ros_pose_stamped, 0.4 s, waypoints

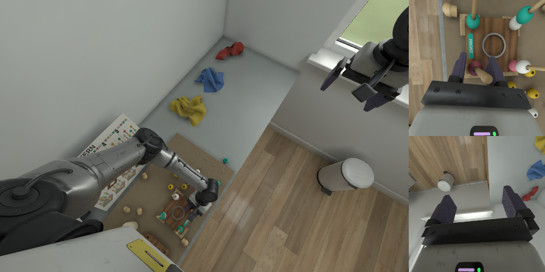R 611 -109 1448, 0 0 -100, 0 100 0, 94. L 160 71 905, -66 12 -74, 18 98 0, 40. Base. Camera 207 32 1790, 31 21 -92, 56 -83 0
right_pose: {position: {x: 0.6113, y: -0.1094, z: 1.4481}, orientation: {x: 0.000, y: 1.000, z: 0.000, w: 0.000}}
right_gripper: {position: 0.0940}
left_pose: {position: {x: 0.1597, y: 0.0714, z: 0.9052}, orientation: {x: -0.082, y: -0.930, z: -0.034, w: 0.357}}
left_gripper: {position: 0.0403}
base: {forward: 0.0000, left: 0.0000, turn_left: 0.000}

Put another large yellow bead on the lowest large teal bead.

right_pose: {position: {x: 0.6113, y: -0.1095, z: 1.4481}, orientation: {x: 0.000, y: 1.000, z: 0.000, w: 0.000}}
left_pose: {position: {x: 0.1728, y: 0.0922, z: 1.0164}, orientation: {x: -0.116, y: -0.926, z: -0.043, w: 0.355}}
left_gripper: {position: 0.0433}
base: {forward: -0.0002, left: 0.0000, turn_left: 0.000}
